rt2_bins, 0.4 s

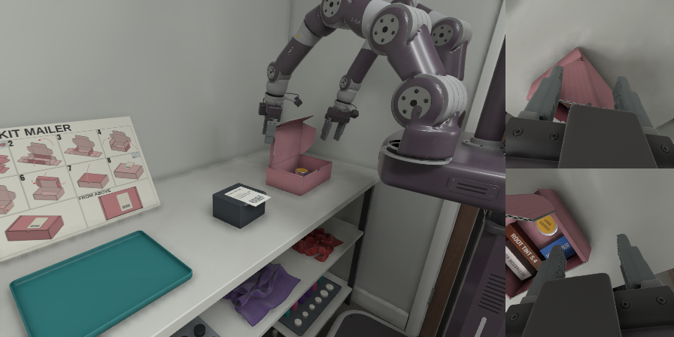R 425 -271 163, 22 2 -98, -39 -91 -11, 66. L 546 24 197, 20 -9 -98, 65 -74 20, 65. Base. Camera -2 849 423, 56 -76 -34, -80 -60 4

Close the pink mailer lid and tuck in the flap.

0 189 117 173 158 130 49 76 129 128 128 128 128 128 78 128 128 128
